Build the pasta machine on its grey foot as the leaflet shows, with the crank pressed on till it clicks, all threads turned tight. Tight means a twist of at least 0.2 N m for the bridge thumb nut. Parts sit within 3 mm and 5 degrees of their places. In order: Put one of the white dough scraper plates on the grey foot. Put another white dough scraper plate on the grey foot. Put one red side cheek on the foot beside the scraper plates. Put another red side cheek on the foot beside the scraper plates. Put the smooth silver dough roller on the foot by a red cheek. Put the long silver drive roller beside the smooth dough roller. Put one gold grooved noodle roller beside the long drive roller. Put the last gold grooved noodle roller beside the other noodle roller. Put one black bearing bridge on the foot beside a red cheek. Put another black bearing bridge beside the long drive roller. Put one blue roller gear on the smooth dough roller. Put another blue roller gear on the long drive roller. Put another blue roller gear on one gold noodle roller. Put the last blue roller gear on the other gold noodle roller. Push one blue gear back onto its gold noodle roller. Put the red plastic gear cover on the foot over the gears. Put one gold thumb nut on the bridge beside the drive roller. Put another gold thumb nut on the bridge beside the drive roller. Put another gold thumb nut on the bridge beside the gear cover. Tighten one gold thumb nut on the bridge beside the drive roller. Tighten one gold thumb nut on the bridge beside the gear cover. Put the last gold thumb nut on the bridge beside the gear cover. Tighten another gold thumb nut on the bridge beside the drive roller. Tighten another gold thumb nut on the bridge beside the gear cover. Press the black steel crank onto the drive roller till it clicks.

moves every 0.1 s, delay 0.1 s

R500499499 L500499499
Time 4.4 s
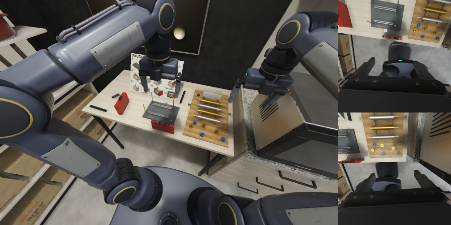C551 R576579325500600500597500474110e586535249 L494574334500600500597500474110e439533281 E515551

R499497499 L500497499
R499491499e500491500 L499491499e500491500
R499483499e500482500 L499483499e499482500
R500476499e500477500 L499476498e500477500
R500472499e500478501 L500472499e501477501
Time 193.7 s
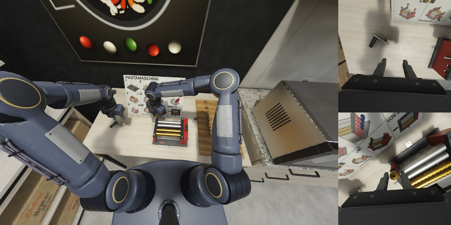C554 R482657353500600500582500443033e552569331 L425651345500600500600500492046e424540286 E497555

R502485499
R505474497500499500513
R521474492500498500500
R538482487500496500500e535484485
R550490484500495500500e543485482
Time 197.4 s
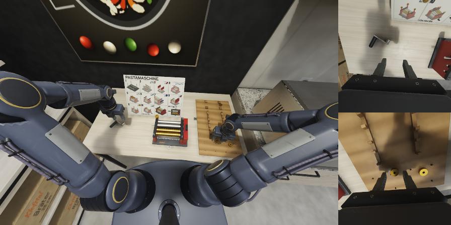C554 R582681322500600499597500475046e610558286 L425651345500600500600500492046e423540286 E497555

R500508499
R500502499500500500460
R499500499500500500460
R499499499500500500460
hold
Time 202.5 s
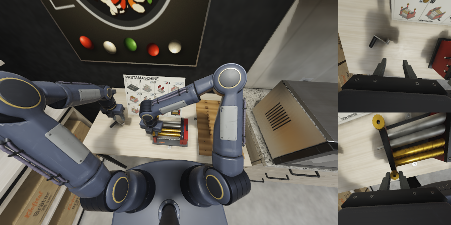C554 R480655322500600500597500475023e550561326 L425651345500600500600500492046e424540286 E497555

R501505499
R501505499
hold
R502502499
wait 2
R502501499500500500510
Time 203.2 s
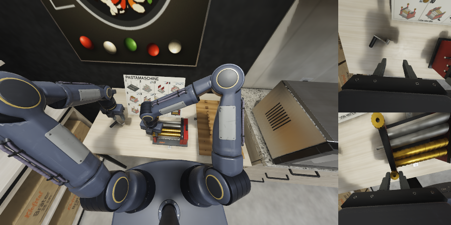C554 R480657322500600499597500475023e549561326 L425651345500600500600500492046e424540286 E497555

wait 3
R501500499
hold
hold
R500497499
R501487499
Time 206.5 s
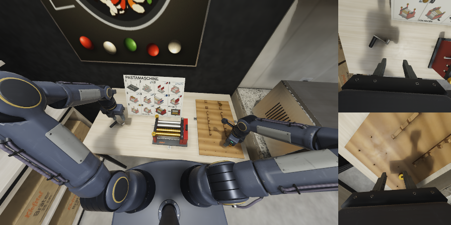C554 R597673315500600500562500579046e616559263 L425651345500600500600500492046e423540286 E497555

R516505498e507508494
hold
hold
hold
hold
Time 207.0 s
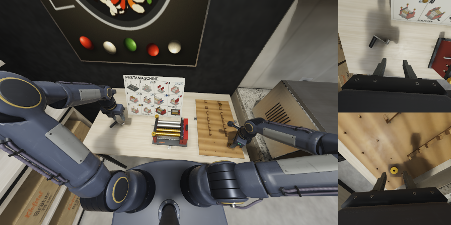C554 R603675315500600500557500582046e618561262 L425651345500600500600500492046e423540286 E497555

hold
R498499499
hold
hold
R499499499
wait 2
R499508499 L508500501500495500492
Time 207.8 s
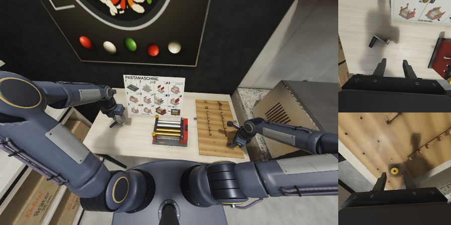C554 R602675315500600500557500582046e617561262 L425651345500600500600500492046e423540286 E497555

R499517499 L517499502500490500500
R499519499501499500500 L525499503500486500500
R499515499 L530499503500483500500
R499509499 L533499504500481500500
R500502499500500500460 L533499504500480499500
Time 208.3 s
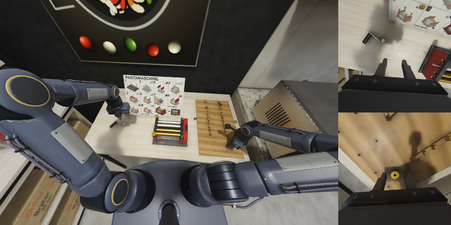C554 R602683315500600500556500583046e621567265 L436651347500600500599500514038e430539290 E497555

R500499499500500500460 L533499504500480499500
R500499499500500500460 L533499504500481500500
L532499504500481500500
L532499504501481500500
R499499499500501500468 L532498504501481500500
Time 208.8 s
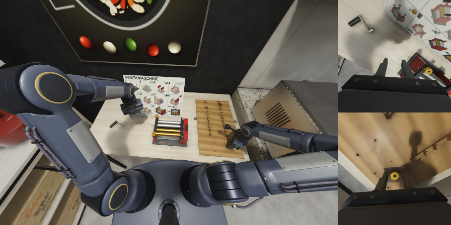C554 R602683315500600500556500583026e621567265 L454651349500600500587500549038e440539293 E497555

L533498504500481499500
L533499504500481499500
R499497499 L532499504500481500500
R497486499 L532499503500481500500
R492474499500498499500e487482492 L531499504500481499500
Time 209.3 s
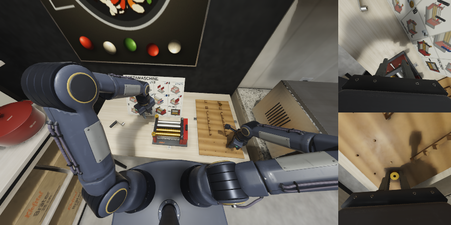C554 R602682315500600500557500582025e620565264 L472650352500600500565500576038e453540296 E497555

R477469500500493499500 L526499503500485499500
R461472501500488500500 L518499502501489500500
R451476502500485500500 L509499501501494500500
R449479502500484501500e490490513
R449480502500484501500e493494515
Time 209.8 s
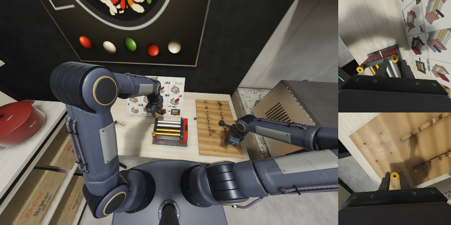C554 R585668316501600500541499591025e611555267 L482650354500600500548500588038e459541297 E497555

R448480501500484501500e493496519
R448480501500484500500e493498523
R447480502500484500500
R448480502500484501500
R448480502500484501500 L500499499
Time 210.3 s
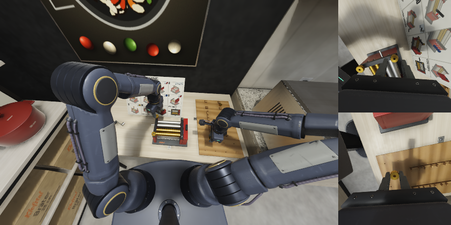C554 R561659317501600500516499599025e608553276 L482650354500600500548500588038e459541297 E497555

R449480502500485501500e490507538
R449481502500485500500e486509543
R448481502500484500500e480509545
R450483501500485500500e476508543
R460492500500488501500
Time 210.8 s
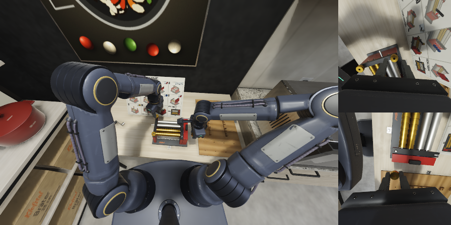C554 R531648318501600501484500599025e598557302 L482650354500600500548500588038e459541297 E497555

R473504500500492501500
R486514500500496500500
R495517499500498500500
R499511499
R500504499
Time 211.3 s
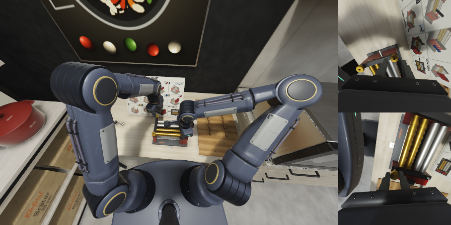C554 R521652318500600500473500596025e592561312 L482650354500600500548500588038e460541297 E497555

hold
hold
hold
R500501499
R499504499
R499505499
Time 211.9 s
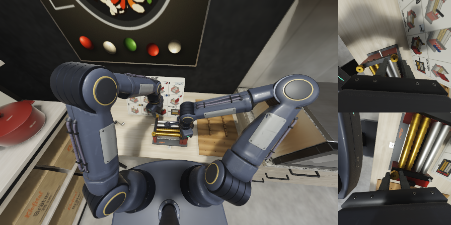C554 R521653319500600500473500596025e592561312 L482650354500600500548500588038e459541297 E497555

R500505499
R500504499
R500504499
R499504499
R499504499
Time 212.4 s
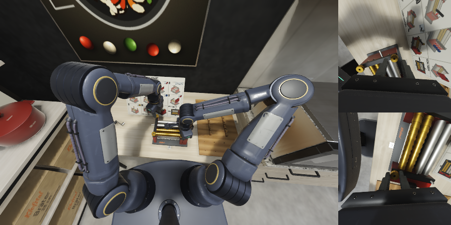C554 R521656319500600500473500596025e591563314 L482650354500600500548500588038e459541297 E497555

R499503499
hold
hold
L499506499
L499513499
L499516499
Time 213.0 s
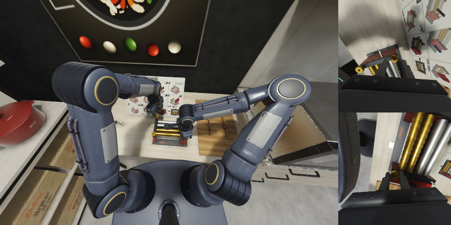C554 R521657319500600500473500596025e591563315 L482653354500600500548500588038e460542298 E497555

L499514499500499500500
L499508499
L499503499500500500480
hold
hold
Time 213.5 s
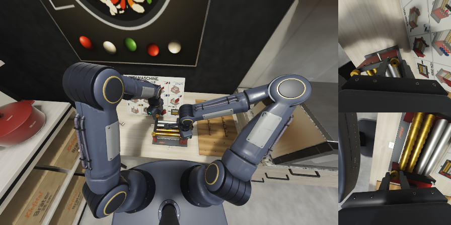C554 R521657319500600500473500596025e591563315 L482657354500600500548500588038e461544301 E497555

L500499499
R499501499500503500500 L500499499500504500500
R499501499500517500500 L500499499500523500500
R499501499500532500500e496494498 L500499499500544500500
R499501499500539500500 L500499499500554500493
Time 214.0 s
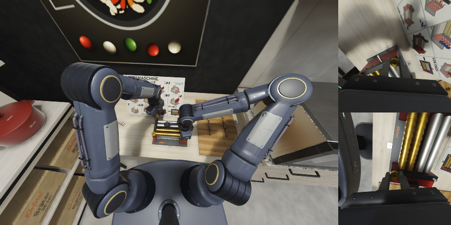C554 R521657319500600500496500600025e590561314 L482657353500600500573500568025e458544302 E497555

R499501499500541500500 L500499499500557500500
R499501499500541500500 L500499500500556499500
R499501499500541500500e493491495 L500499500500555500500
R499501499500542500500 L500499500500556500500
R499501499500541500500 L501499500500556500500
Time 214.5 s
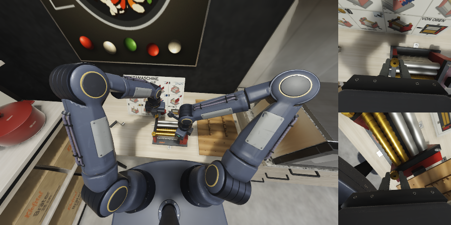C554 R521657319501600500565500576025e586555310 L482657353500600500596500473025e448546305 E497555

R499500499500542500500e493491496 L501499500500557500500
R500500499500541500500 L501499500500557499500
R500500499500540500500 L501499499500555499500
R500500499501541500500 L501499499500555500500
R500500499500541500500e492493496 L500500498500555500500
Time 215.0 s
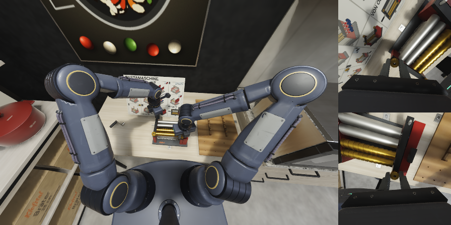C554 R521657319500600500599500512025e582550307 L482657354500600500526500403023e440550309 E497555

R500500499500541500500 L500500499500557500500
R500500499500540500500 L500500499500556500500
R500500499500541500500 L500500499500556500500
R500500499500541500500e493495496 L500500499500556500500
R500500499500540500510 L500500499500556500512
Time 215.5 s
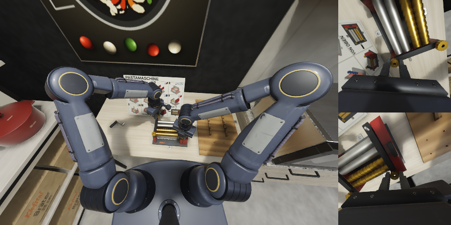C554 R521657319500600499580500440025e578546304 L482657354500600500429500429023e432555312 E497555

R500500499500540500500 L500500499500555500500
R500500499500534500500 L500500499500549500500
R500500499500501500500 L500500499500512500500
R500500499500465500500e508508507 L500499499500470500500
R500500499500447500500 L500499499500450500500
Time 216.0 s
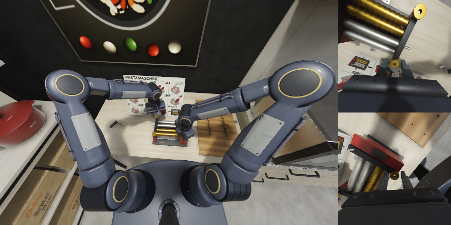C554 R521657319500600499567500426035e577545303 L482657353500600500407500462035e429557313 E497555

R500500499501443500500 L500499499500446500500
R500499499501444500500e511512510 L500499499500447500500
R500499499500443500500 L500499499500446500500
R500500500500443500500 L500500499500446500500
R500500499500444500500e511514510 L500500499501446500500
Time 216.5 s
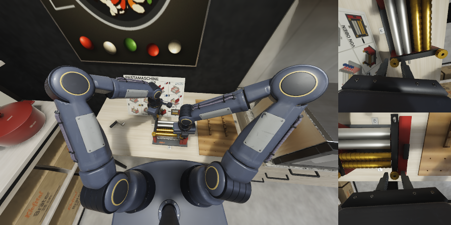C554 R521657319500600500598500521035e582551308 L482657353500600500481500402035e436552310 E497555

R500499499500444500500 L500499499500446500500
R500499499500444500500 L500499499500447500500
R499500499501444500500e510516510 L500499499500447500500
R499500499501444500500 L500499499500447500500
R500500499500443500500e511518510 L500499499500446500500
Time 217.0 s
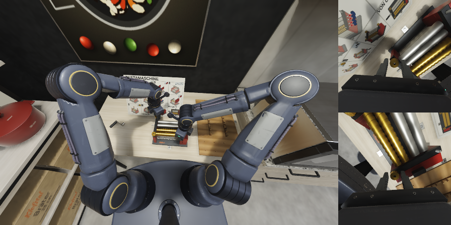C554 R521657319500600500532500595035e588559312 L482657353500600500571500430035e444548307 E497555

R500499499500443500500 L500499499500446500500
R500500499500444500500e509518510 L500500499500447500500
R500500499501443500500 L500500499500447500500
R499500499501444500500e508519509 L499500499500447500500
R499499499501443500500 L499499499501446500500
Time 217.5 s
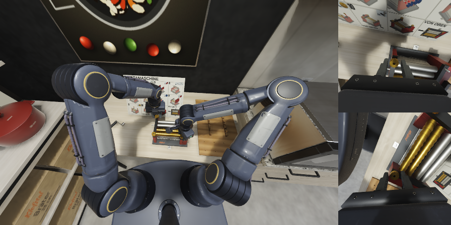C554 R521657319500600500434499575035e593568317 L482657354500600500598500521035e453545304 E497555

R500499499500443500500e507520508 L500499499500446500500
R500499499500443500484 L500499499500446500483
R500500499500443500500e506520508 L500499499500446500500
R499500499501447500500 L500499498500450500500
R499500499501467500500 L499500499500469500500
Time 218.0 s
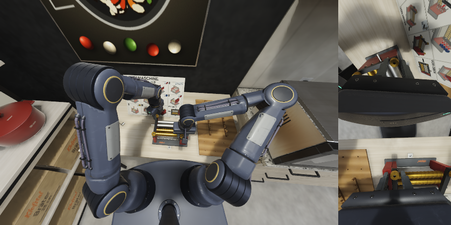C554 R521657319499600500401499483028e596577321 L482657353500600500538500593031e463544300 E497555

R500500499500488500500 L499500499500488500500
R500499499500498500500
hold
R500499499500500500494 L499500499501501500494
hold
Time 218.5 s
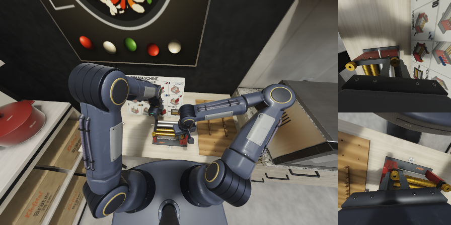C554 R521657319499600500404499472023e597578321 L482657353500600500528500596023e464544300 E497555

hold
R500500499500523499500e498496500 L499500499500522500500
R500500499500546499500 L499500499500544500500
R500500499500557500500 L499500500500553500500
R500500499500556500500e494483493 L499500500500553500500
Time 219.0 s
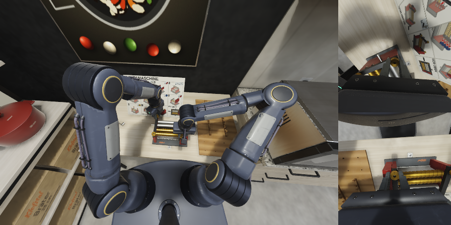C554 R521657319499600500403499525023e595573319 L482657353500600500571500571023e459544302 E497555

R500500499500557500500 L499500500500554500500
R500500499499556500500e492484493 L500500500500553500500
R499500499499556500500 L500500501500553500500
R499500499500558500500e491484493 L500500501500554500500
R499500499500556500500 L501500501501553499500
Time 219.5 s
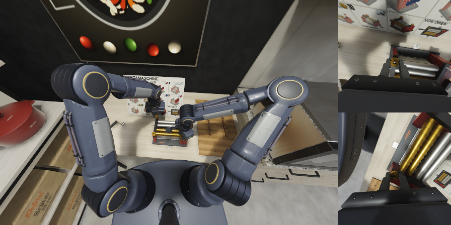C554 R521657319500600500462500593023e592566316 L482657353500600499599500490023e451546305 E497555

R500500499500557500500 L501500501501554499500
R499500499500557500500e490485493 L501500500500554499500
R500500499500557500500 L502500500500554499500
R500500499500556500500 L502500500500554500500
R500500499499556500500e490487493 L502500500500554499500
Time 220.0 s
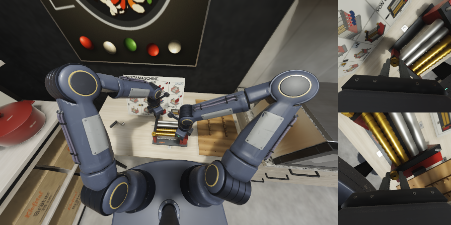C554 R521657319500600500561500579023e587557312 L482657353500600500546500411023e442549308 E497555

R500500499500556500500 L502500499500553499500
R499500499500556500500 L502500499500553499500
R499500499500556500500e490490492 L502500499500553499500e484512508
R500500499500556500500 L502500498500553499500
R500500499500556500500 L502500498500553499500
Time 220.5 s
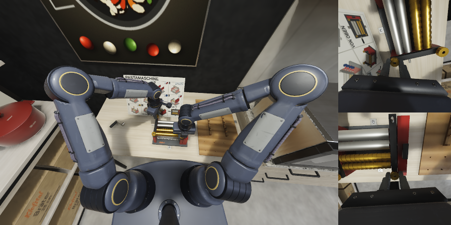C554 R521657319500600500597500478023e580549306 L482657354500600500443500418023e433554311 E497555

R500500499500557500512e490491494 L502500498500554500512
R500500499500556500500 L502500497500554500500
R500500499500549500500 L501500497499548500500
R500500499500510500500 L501500497499510499500
R500500499500468500500e507507507 L501500498500469499500
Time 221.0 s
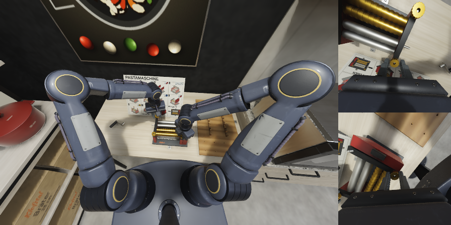C554 R521657319500600500550500413026e576544302 L482657353500600500402500482035e428558314 E497555

R500500499500447500500 L501500499500450500500
R500499499500444500500 L501499499500447500500
R500499499500443500500e512513510 L500499499500445500500
R500500499500443500500 L500499499500446500500
R500500500501444500500 L500499499500447500500
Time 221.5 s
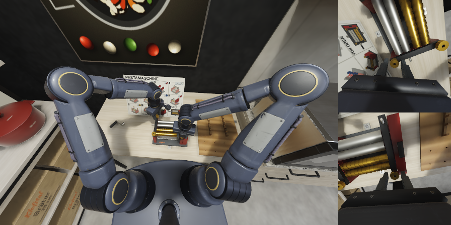C554 R521657319500600499600500501035e581550307 L482657353500600500463500407035e435553311 E497555

R500499499501444500500e511514509 L500499499500447500500
R500499499500444500500 L499500499500447500500
R500500499500444500500 L500500500500447500500
R499500499500444500500e510516510 L500499499500446500500
R500500499500444500500 L500499499500447500500
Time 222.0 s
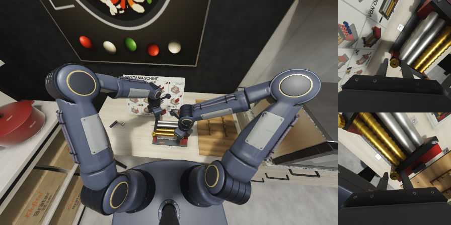C554 R521657319500600500551500586035e587557312 L482657354500600500556500417035e442549307 E497555

R500500499500443500500 L499499499500446500500
R500499499500444500500e509517510 L500499499500447500500
R499499499501444500500 L500500499500447500500
R499500499501443500500e509519510 L500500499500446500500
R500500499500443500500 L500499499500446500500
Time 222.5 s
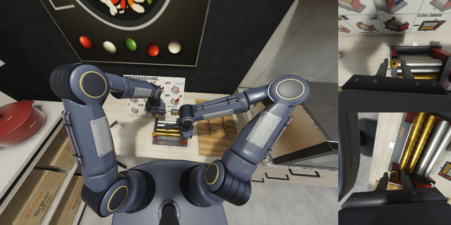C554 R521657319500600500452500588035e592566316 L482657354500600500600500501035e451546304 E497555

R500500499500443500500e508520509 L500499499500446500500
R500499499500444500500 L499499499500447500500
R499500499501443500483e506519509 L499500499500446500483
R499500499501443500500 L499500498500446500500
R500500499500451500500e505517506 L500500499500454500500
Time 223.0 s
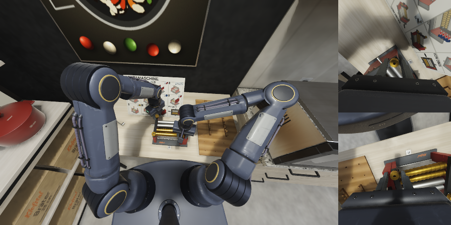C554 R521658319500600500400500502035e596576320 L482658353500600500553500585034e461544301 E497555

R500499499500490500500 L500499499501491500500
R499499499500531500500e497491497 L500499499501530500500
R499499499500553500500 L500499499500550500500
R499499499500557500500e494483493 L500499500500554500494
R500499499500557500492 L500499500500554499500
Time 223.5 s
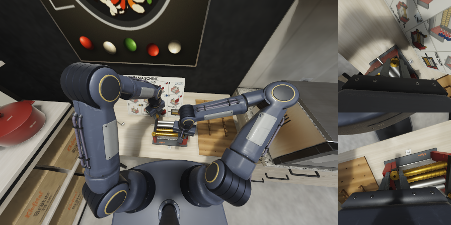C554 R521658319500600500411500545025e595572319 L482658353500600500584500555023e457545302 E497555

R500499499500556500500e492483493 L500499500500553499500
R500499499500556499500 L500499500500553500500
R500499499500556500500e491484493 L500499500501554500500
R500499499500557500500 L501499500501555499500
R500499499500555500500 L501499500500553500500
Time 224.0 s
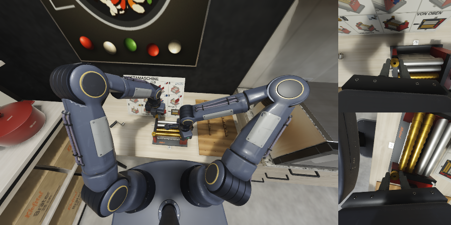C554 R521658319500600500493500600025e590563315 L482658353500600500592500461023e447547306 E497555

R500499499500556500500e490485492 L501499500500554500500
R500499499500557500500 L501499500500554499500
R500499499499557500500 L501499500500554499500
R500499499500556500500e490487492 L502500499500554499500
R500499499500556500500 L502500499500554499500
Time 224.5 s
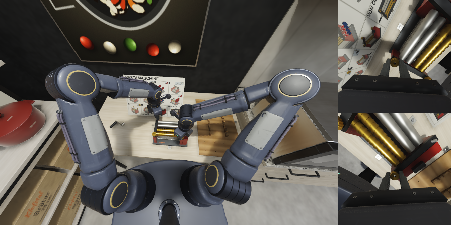C554 R521658319500600500583500557025e585554310 L482658354500600500518500402023e439550309 E497555

R500499499500556500500 L502500499500554500500
R500500499500557500500e489488493 L502500499500554500500
R500500499500557500500 L502500498500555499500e483513508
R500500499500557500500 L502500498499555499500
R500500499500557500510 L501500498499554500512
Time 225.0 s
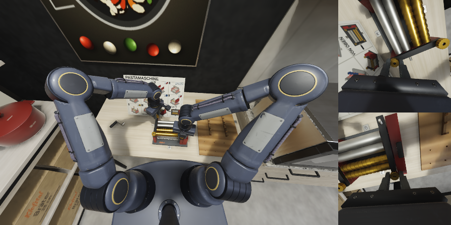C554 R521658319500600500591500458025e579548305 L482658354500600500428500431023e431556312 E497555

R500500499500556500500e490491494 L501500498500554500500
R500500499500552500500 L501500498500550500500
R500500499500534500500 L500500499500532500500
R500500499500512500500 L500499499499511500500
R500499499
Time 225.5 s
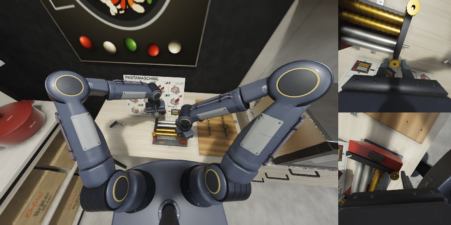C554 R521658319500600500541500409035e575544303 L482658354500600500400500491035e427560314 E497555

L500500499500500500500
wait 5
R500500499
hold
hold
hold
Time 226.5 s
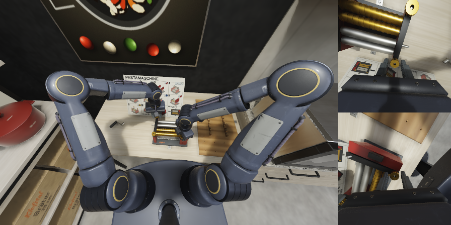C554 R521658319500600500541500409035e575544302 L482658354500600500400500491035e427560314 E497555

R500500499500477500500 L500499499500478500500
R500500499500454500500e510509508 L500499499500456500500
R501499499500445500500 L500499499501448500500
R501499499500445500500 L500499499501448500500
R500500499500443500500e512512510 L500499498500446500500
